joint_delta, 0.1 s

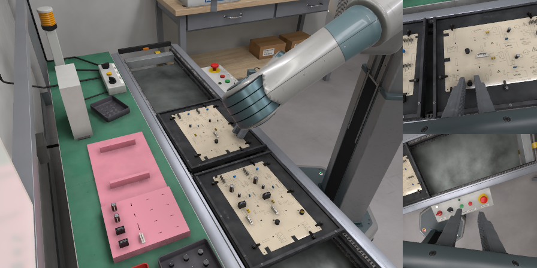R joints 93 52 -81 119 -82 99 -112, 516 -258 286, 0 0 -100, 2 -100 0, 36. L joints 64 30 -115 139 -152 110 142, 409 183 8, 46 25 -85, 48 -88 0, 20. Torso joints 750. Base. Camera 491 1034 662, 4 -79 -62, -100 -6 1

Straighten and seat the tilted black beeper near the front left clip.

L500501500500499499500489 B500500500
